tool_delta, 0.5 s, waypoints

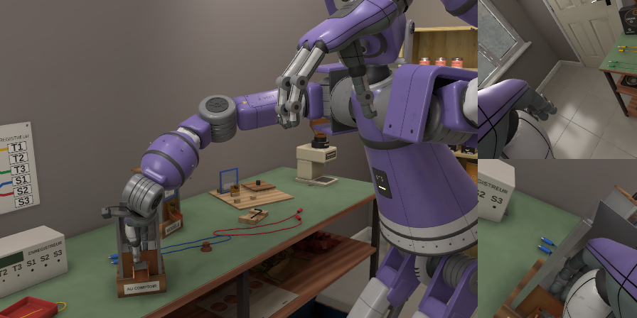R -263 499 1100, -3 100 6, -31 -6 95, 29, tips 15 24 124, 21 70 126, 4 67 123, -13 70 121. L 107 83 583, 0 100 0, 94 0 34, 96, tips 15 12 123, 21 -106 124, 4 -106 125, -13 -107 122. Base. Camera 611, 0 23 97, 100 2 0

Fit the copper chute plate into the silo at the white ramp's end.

R504463454500500500503t500499500i500500500m500505502r500500500 L501500500 B500500500
